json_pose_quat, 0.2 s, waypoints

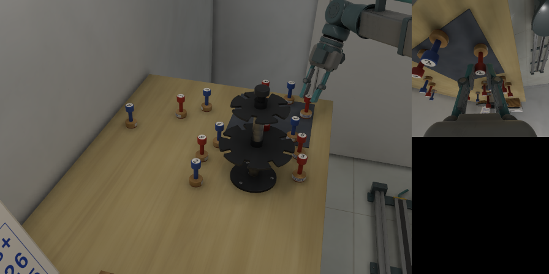R 516 -471 69, 21 37 -90, -89 45 -3, 21. Base. Camera 526 607 664, 21 -79 -58, -96 -27 1
{"arm": {"position": [0.516, -0.471, 0.069], "rotation": [0.193, -0.513, 0.830, 0.103], "gripper": 0.021}, "base": [0.000, 0.000, 0.000]}

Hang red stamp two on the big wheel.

{"arm": {"position": [0.517, -0.467, 0.083], "rotation": [0.192, -0.513, 0.830, 0.104], "gripper": 0.012}}
